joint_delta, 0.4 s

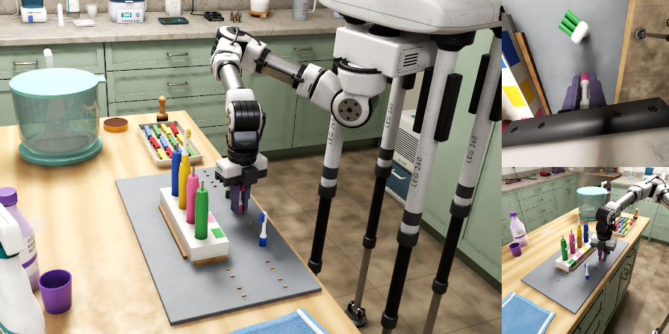R joints 63 106 -90 128 -77 80 160, 615 13 28, 0 0 -100, -100 10 0, 14. Torso joints 576. Camera 1312 873 692, -57 -68 -45, -78 62 6

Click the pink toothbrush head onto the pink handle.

R509522548489547526473486
